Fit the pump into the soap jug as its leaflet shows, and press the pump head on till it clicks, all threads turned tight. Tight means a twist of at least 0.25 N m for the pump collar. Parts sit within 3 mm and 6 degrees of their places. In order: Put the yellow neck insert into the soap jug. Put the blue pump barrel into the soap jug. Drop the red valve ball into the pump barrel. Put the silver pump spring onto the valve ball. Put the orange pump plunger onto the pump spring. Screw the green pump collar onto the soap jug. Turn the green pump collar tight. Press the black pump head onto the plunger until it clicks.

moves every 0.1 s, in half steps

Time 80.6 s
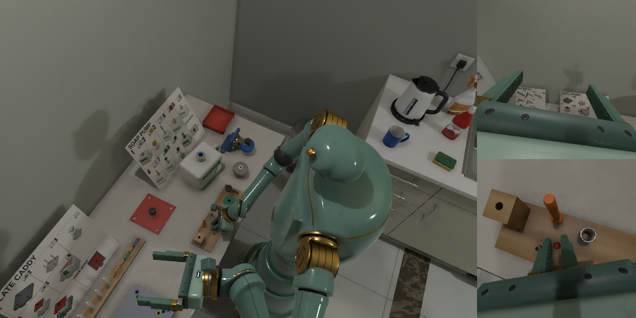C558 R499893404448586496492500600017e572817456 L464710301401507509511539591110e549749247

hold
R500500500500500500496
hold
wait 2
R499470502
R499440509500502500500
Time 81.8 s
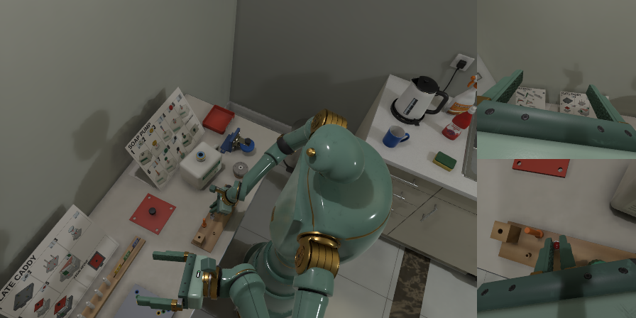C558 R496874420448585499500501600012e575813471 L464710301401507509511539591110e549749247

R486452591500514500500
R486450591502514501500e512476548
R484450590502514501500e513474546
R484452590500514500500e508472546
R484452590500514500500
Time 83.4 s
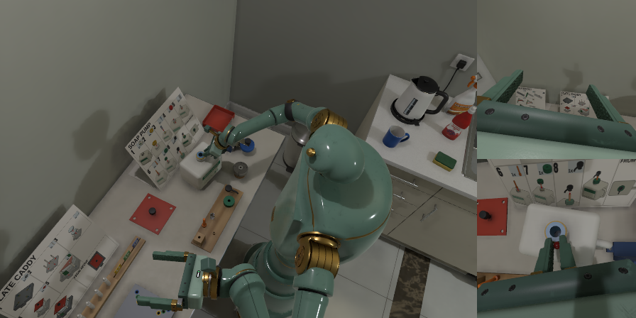C558 R487850476449585513524500597012e580793499 L464710301401507509511539591110e549749247

R481500504
R461504508
R466510509
R482516505500500500510
R494512501500500500507
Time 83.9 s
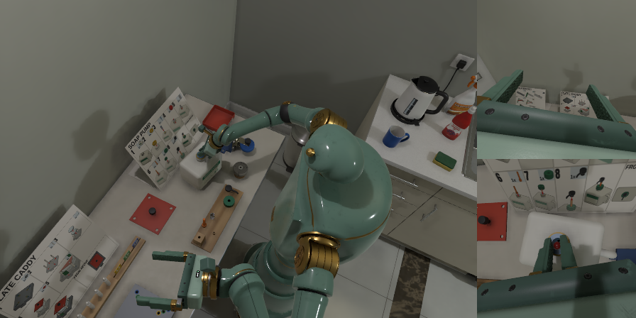C558 R481852478449585513524500597022e575794496 L463710301401507509511539591110e549749247

hold
hold
hold
hold
hold
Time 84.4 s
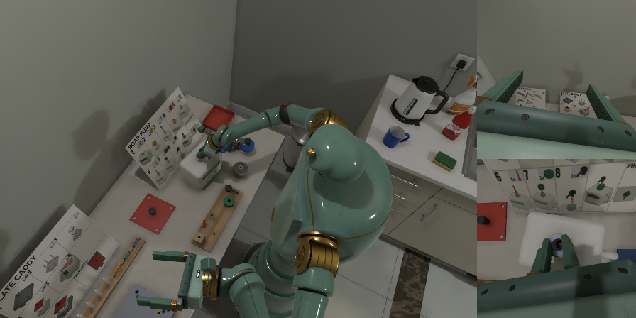C558 R481853478449585513524500597019e575795496 L464710301401507509511539591110e549749247

hold
R504484486500496500500
R509472468500492500504
R515488441500488500500
R521516416500482500503e504526476
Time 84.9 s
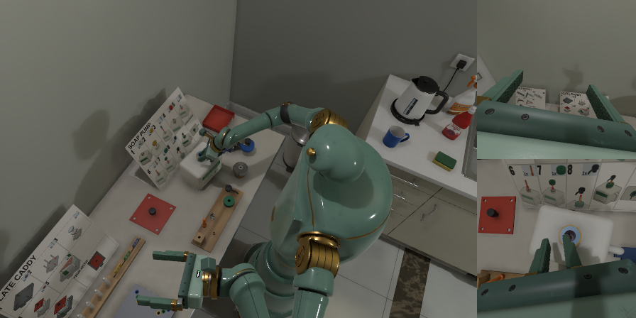C558 R483850469448585509518500598026e576795496 L464710301401507509511539591110e549749247

R524530405500480500500
R524530405500480500503
R525530404500478500500
R525530404498478499503
R526530405498478499500
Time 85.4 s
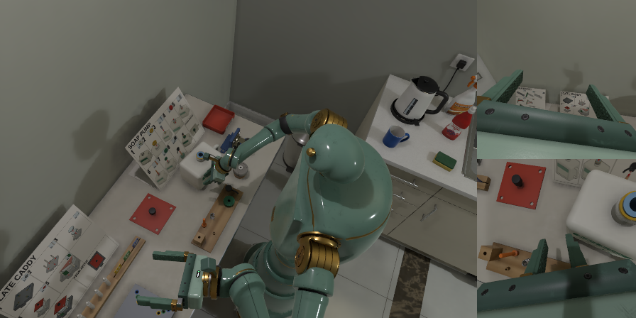C558 R490859443448585499498500600032e576803488 L464710301401507509511539591110e549749247

R525532407500480500500
R525534407500480500500
R523538410501480498504
R522548419500480500500e498528456
R520558429498482499500e500526457
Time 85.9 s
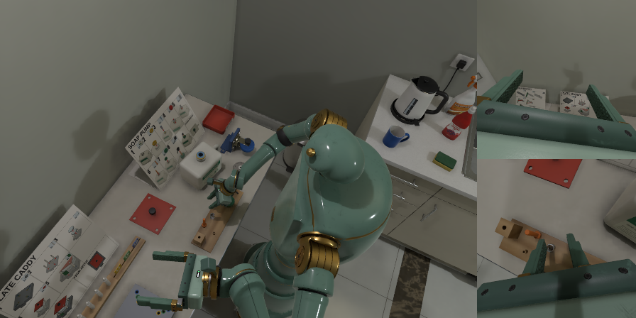C558 R495868422449586491482500598036e574810477 L464710301401507509511539591110e549749247

R515558455498488499500
R508548477500494500500
R504528493
hold
hold
